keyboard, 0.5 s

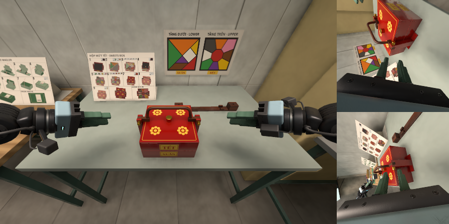R 219 270 272, -70 47 53, 56 83 1, 25. L -216 272 272, 70 48 54, -56 83 0, 25. Base. Head 0 41. Camera 453, 0 66 75, 100 0 0

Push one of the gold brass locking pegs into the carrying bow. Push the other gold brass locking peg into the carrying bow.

R> d12 r8 s1 L> a12 r9 s2
